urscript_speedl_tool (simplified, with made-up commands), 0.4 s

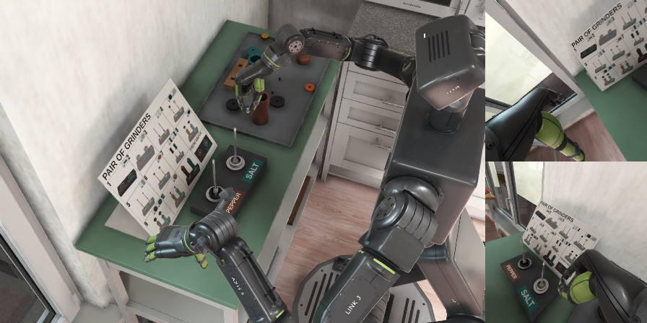R 13 1086 1059, -5 93 -37, -100 -5 0, 2, tips 15 34 124, 16 58 126, 7 45 65, -10 41 58, -22 41 52. L -141 1060 571, 0 100 0, 93 0 -36, 96, tips 15 12 123, 21 -106 124, 4 -106 125, -13 -107 122, -28 -104 102. Base. Camera 2085, 0 78 62, 100 0 0

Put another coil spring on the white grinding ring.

right: speedl(in_tool([0.120, 0.073, 0.013, 0.13, 0.01, -0.30]), a=5)
right: rq_move(255)
right: set_thumb([0.000, 0.000, 0.000])
right: set_index([0.000, 0.000, 0.000])
right: set_middle([0.000, 0.000, 0.000])
right: set_ring([0.000, 0.000, 0.000])
right: set_little([0.000, 0.000, 0.000])
left: speedl(in_tool([-0.002, -0.001, 0.001, 0.00, 0.00, 0.00]), a=5)
left: rq_move(0)
left: set_thumb([0.000, 0.000, 0.000])
left: set_index([0.000, 0.000, 0.000])
left: set_middle([0.000, 0.000, 0.000])
left: set_ring([0.000, 0.000, 0.000])
left: set_little([0.000, 0.000, 0.000])
set_base([0.000, 0.000, 0.000])
